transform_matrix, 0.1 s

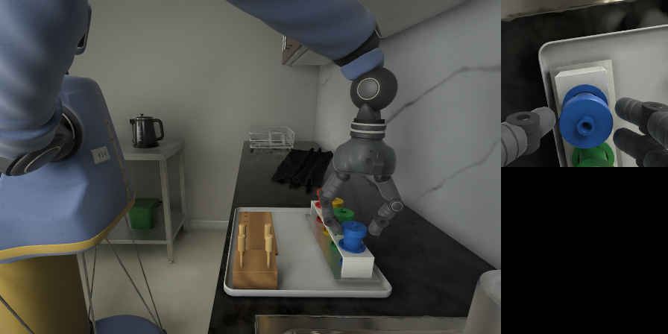R 786 -381 972, -1 0 -100, -95 30 1, 54, tips 0 -38 176, 15 37 178, -15 38 178. Base. Camera 525 -839 1219, 9 96 -26, 100 -9 1
matrix: -0.301 -0.954 -0.008 0.786 -0.954 0.301 0.001 -0.381 0.002 0.008 -1.000 0.972; gripper: 0.054; thumb: 0.000 -0.038 0.176; index: 0.015 0.037 0.178; middle: -0.015 0.038 0.178
base: 0.000 0.000 0.000

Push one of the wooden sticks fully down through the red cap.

matrix: -0.300 -0.954 -0.008 0.786 -0.954 0.300 0.001 -0.381 0.001 0.008 -1.000 0.974; gripper: 0.050; thumb: 0.000 -0.034 0.176; index: 0.015 0.033 0.178; middle: -0.015 0.035 0.179
